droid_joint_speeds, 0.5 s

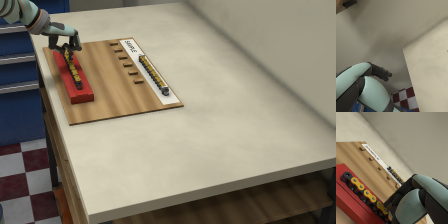R joints -27 95 7 137 41 -68 112, 372 -418 891, 15 -6 -99, 91 -38 16, 0, tips 18 37 68, 14 40 105, 5 37 62. L joints 131 36 -82 95 121 -102 119, 465 -56 1175, 0 0 -100, -100 0 0, 81, tips 13 10 103, 18 -89 104, 3 -90 105. Torso joints 227. Camera -212 -1378 1426, 59 60 -54, 73 -69 4

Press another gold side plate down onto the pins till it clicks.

[0.23, -0.06, -0.30, -0.04, -0.09, -0.01, 0.01, 1.00, 0.000, 0.000, 0.000, 0.000, 0.000, 0.000, 0.000, 0.000, 0.000, 0.00, -0.01, 0.00, -0.01, 0.00, 0.00, -0.01, 0.00, 0.000, 0.000, 0.000, 0.000, 0.000, 0.000, 0.000, 0.000, 0.000, 0.000]
